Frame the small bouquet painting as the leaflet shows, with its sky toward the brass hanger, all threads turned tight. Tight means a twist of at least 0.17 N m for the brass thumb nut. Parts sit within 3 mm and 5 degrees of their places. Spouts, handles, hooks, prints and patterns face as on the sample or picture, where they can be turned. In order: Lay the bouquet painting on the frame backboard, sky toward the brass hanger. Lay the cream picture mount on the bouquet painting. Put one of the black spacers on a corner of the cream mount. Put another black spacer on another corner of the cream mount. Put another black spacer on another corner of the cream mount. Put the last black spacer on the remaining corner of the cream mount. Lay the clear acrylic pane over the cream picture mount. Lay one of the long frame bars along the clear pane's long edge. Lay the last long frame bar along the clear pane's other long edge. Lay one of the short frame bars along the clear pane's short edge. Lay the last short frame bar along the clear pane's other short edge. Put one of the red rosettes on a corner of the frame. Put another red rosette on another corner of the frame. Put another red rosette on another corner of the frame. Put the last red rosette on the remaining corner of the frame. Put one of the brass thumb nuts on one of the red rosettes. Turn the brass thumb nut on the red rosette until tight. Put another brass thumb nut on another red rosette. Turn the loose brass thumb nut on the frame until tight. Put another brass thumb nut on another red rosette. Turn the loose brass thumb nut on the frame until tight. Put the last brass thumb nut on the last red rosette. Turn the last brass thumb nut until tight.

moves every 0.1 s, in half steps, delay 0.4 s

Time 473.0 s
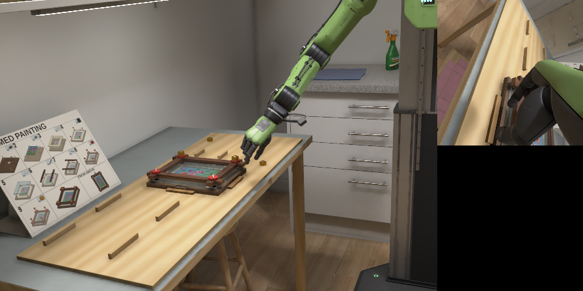C517 R517634646467590529434500425020t515522625i515571625m506544574r490540566e581565714

B453501480
B464501484
B480500492
hold
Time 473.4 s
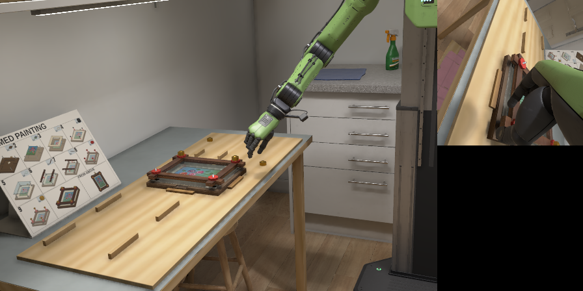C517 R523634670469590531430500428020t515522625i515571625m506544574r490540566e592565736

hold
hold
hold
hold
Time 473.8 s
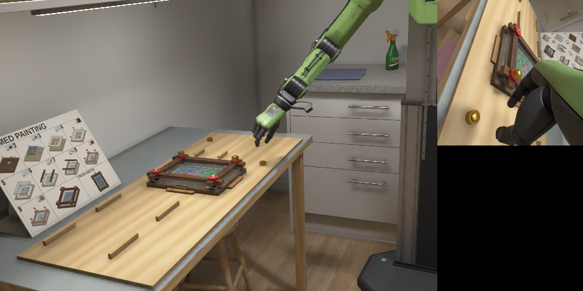C517 R529633689470590531428500431020t515522625i515571625m506544574r490540566e598565748

R501516502500494500500
R499538498500488500500
R497546497500486500500
R502540499500486500500
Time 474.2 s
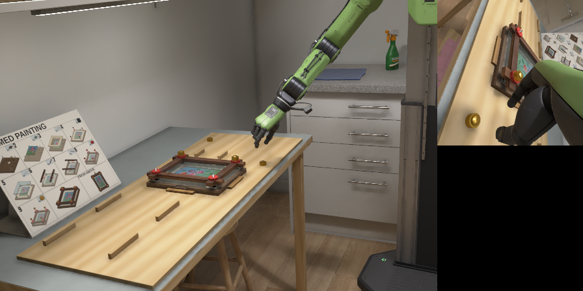C517 R528634687470590532428500431020t515522625i515571625m506544574r490540566e598565748

R504522502
hold
hold
hold
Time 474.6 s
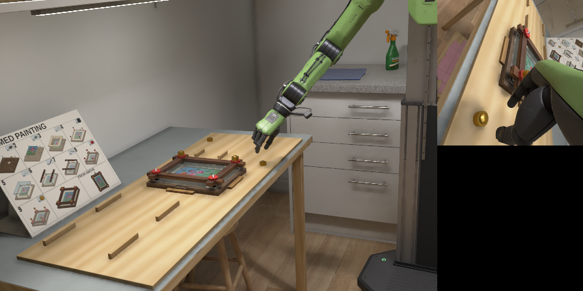C517 R528641687468590529434500425020t515522625i515571625m506544574r490540566e600568745

hold
hold
R500518503500496500500
R500538503500492500500
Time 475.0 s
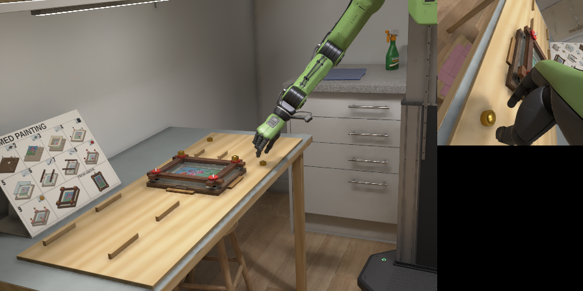C517 R528643687467590528435500424020t515522625i515571625m506544574r490540566e600568745

R500540500500492500500
R500530497500494500500
R502516499
hold
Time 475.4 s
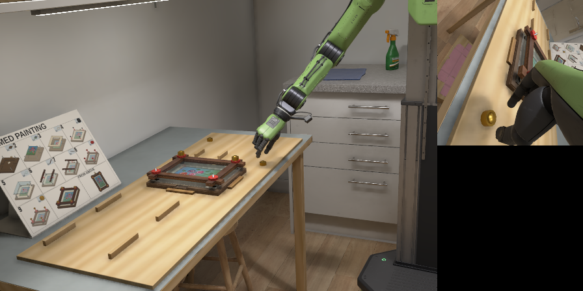C517 R528646688466590528437500423020t515522625i515571625m506544574r490540566e601569743

hold
R500500500t500505500i500496500
Rt500506500
Rt500506500i500496500
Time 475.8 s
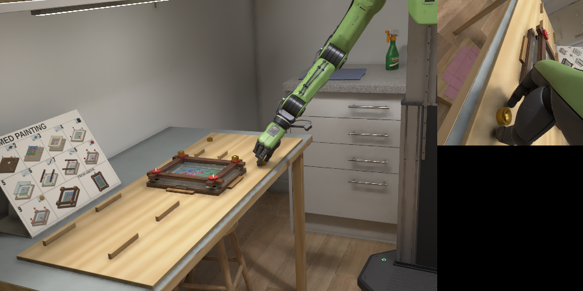C517 R528651687465590527440500420020t515522625i515571625m506544574r490540566e602571741

Rt500505500i500495500
Rt500505500
Rt500505500i500495500
Rt500502499i500498499
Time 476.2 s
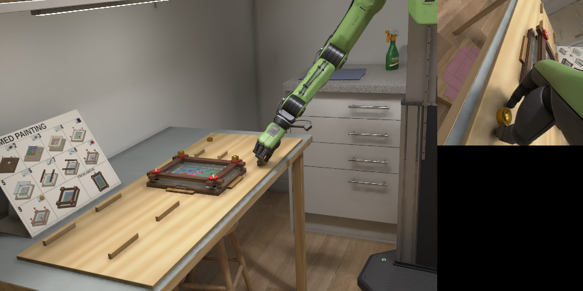C517 R528651687465590527440500420014t515527625i515568625m506543574r490540566e602571741

Rt501507498i501492498m500500499r500500499
Rt501512496i502488496m500500497r500500497
Rt501514496i502486496
R500496500t501514496i502486496m500500497r500500497
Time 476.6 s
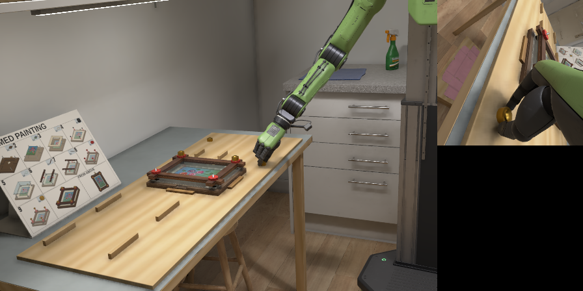C517 R528651687465590527440500420009t515530624i515564625m506544574r490540565e602571741

R500478500500504500500m500500497r500500497
R498458501500510500500m500500497
R489454509499520498500m500500497r500500497
R480460520500528497500
R471466524502532499500m500500497r500501497
R468470527502536499500
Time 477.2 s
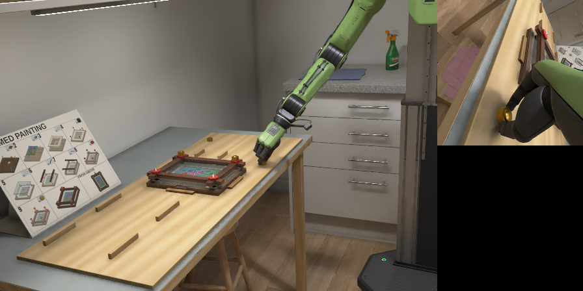C517 R528648687466590527438500422008t515531624i515564625m506544570r490540561e601569743

R469470529502536499500
R472468532501536502500m500500497r500501498
R473466530500534503500
R476468528500532503500
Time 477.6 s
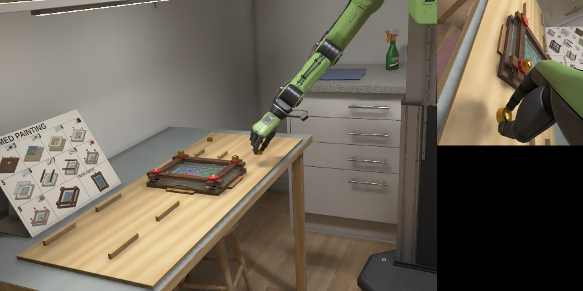C517 R523640692474590534423502436008t515531624i515564625m506544567r490541558e596566744

R480472522500528503500t502514496m500501499r500501499
R487478516501520502500
R494488508501510502500
hold
